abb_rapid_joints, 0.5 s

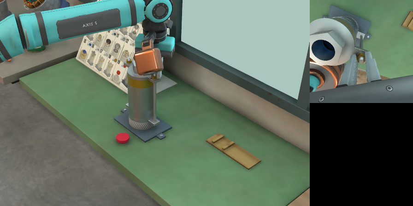R joints 17 22 64 0 94 124, 833 -239 1031, 0 0 -100, 63 -78 0, 16. Camera 85 -1229 1779, 50 66 -57, 80 -60 0
MoveAbsJ [17.2,21.6,64.5,0.0,93.7,123.7], vmax, fine, tool0;
g_MoveTo 16.1;

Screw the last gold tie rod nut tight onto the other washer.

MoveAbsJ [17.2,21.6,64.4,0.0,93.7,165.4], vmax, fine, tool0;
g_MoveTo 26.1;
